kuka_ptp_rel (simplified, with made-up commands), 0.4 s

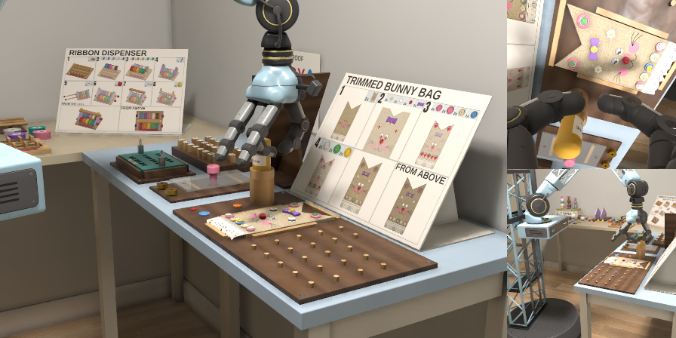R joints -33 42 -54 110 43 51 134, 674 -84 124, 0 -2 -100, -100 -5 0, 13, tips 0 -19 158, 30 124 157, 0 17 160, -30 124 157. Torso joints 477. Base. Camera -202 -1001 426, 64 72 -26, 75 -66 0

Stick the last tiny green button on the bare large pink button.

PTP_REL {A1 -0.47, A2 -0.55, A3 -0.67, A4 -0.28, A5 -0.71, A6 0.78, A7 0.55}
GRIP(26.0)
SET_thumb({thumb_x 0.0, thumb_y -7.2, thumb_z -0.7})
SET_middle({middle_x 0.0, middle_y 8.5, middle_z 0.1})
